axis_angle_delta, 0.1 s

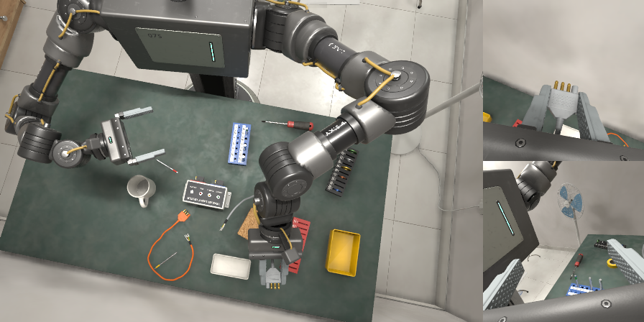R 361 -53 1174, -40 91 -11, 91 40 0, 110. L 688 278 1230, 83 9 -55, 11 -99 1, 34. Base. Camera 555 191 1944, -17 -1 -98, -9 100 0

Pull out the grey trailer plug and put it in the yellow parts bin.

right position: 0.0 0.0 0.0
left position: 0.3 5.4 -0.4; rotation: -0.08 0.89 -0.44 1.1; gripper: 0.0
base: 0.0 0.0 0.0
